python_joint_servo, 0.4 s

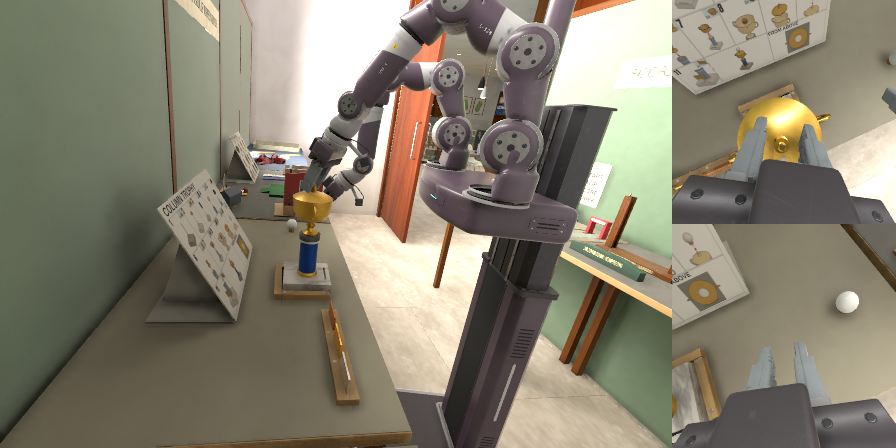R joints 7 18 62 98 -1 -40 0, 459 -234 157, 65 -7 -75, -11 -99 0, 24. L joints -23 5 41 99 1 10 -1, 458 20 292, 39 -17 -91, -39 -92 0, 38. Torso joints 830. Base. Camera 389 858 484, -1 -94 -33, -99 -3 11
right.servo_j([0.116, 0.317, 1.090, 1.708, -0.011, -0.692, 0.001])
right.gripper.move(0.024)
left.servo_j([-0.400, 0.090, 0.710, 1.730, 0.010, 0.171, -0.014])
left.gripper.move(0.038)
torso.move(0.830)
base.move(0.000, 0.000, 0.000)

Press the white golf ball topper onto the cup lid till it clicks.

right.servo_j([0.156, 0.355, 1.075, 1.664, -0.008, -0.670, 0.003])
right.gripper.move(0.064)
left.servo_j([-0.400, 0.039, 0.685, 1.757, 0.008, 0.221, -0.012])
